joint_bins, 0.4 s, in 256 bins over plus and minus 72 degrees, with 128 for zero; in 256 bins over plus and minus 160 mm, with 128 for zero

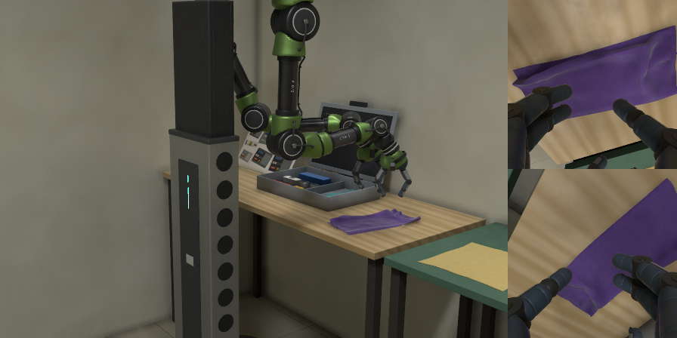R joints 12 -10 110 -21 -66 -140, 448 -328 137, 4 5 -100, -67 74 1, 42, tips 0 -30 145, 12 29 146, -12 29 146. L joints -49 18 76 -11 -55 -157, 466 -205 139, -3 -7 -100, 87 -50 1, 42, tips 0 30 145, 12 -29 146, -12 -29 146. Torso joints 774. Base. Camera -1220 -1735 712, 59 78 -23, 80 -60 0

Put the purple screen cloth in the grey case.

128 126 129 138 132 112 84 128 128 128 128 128 128 128 128 128 128 128 128 128 128 128 85 128 128 128 128 128 128 128 128 128 128 128 128 128
